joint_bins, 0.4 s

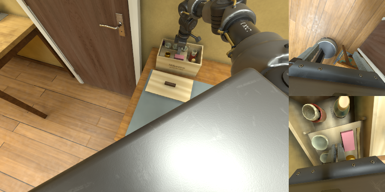R joints 77 43 -108 41 -65 13 47, 571 -561 104, 0 0 -100, -70 71 0, 7. L joints 125 55 -128 128 -72 10 -144, 411 371 318, 0 0 -100, 84 -54 0, 110. Torso joints 864. Base. Head -30 62. Camera 106 -32 740, 41 -23 -88, -50 -87 0

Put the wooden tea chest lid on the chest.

129 128 128 129 127 128 128 51 128 128 128 128 128 128 128 255 128 128 128 128 128 128
